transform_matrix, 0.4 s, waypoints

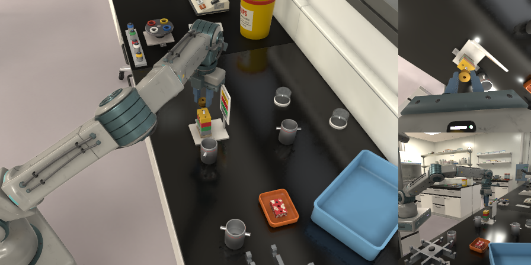R 698 3 142, 0 3 -100, 30 -95 -3, 27. Camera 95 -659 937, 46 52 -72, 74 -67 -1
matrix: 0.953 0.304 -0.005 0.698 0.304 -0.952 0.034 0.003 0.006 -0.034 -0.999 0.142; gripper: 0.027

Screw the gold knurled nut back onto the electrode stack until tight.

matrix: 0.948 0.317 0.001 0.701 0.317 -0.948 0.026 -0.002 0.009 -0.024 -1.000 0.128; gripper: 0.000
